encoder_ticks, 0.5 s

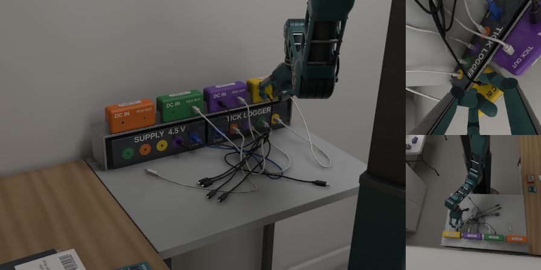R joints 51 14 93 -1 -108 -31, 405 -327 959, 59 -22 -77, 73 -26 63, 32, tips 0 30 107, 19 11 153, -19 11 152. Torso joints 826. Base. Camera -411 1004 1563, 57 -70 -43, -77 -63 0
2627,2211,3105,2040,825,1696,32,0,30,107,19,11,153,-19,11,152,826,0,0,2048

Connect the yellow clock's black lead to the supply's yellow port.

2669,2040,3340,2056,777,1829,32,0,30,107,19,11,152,-19,11,152,826,0,0,2048
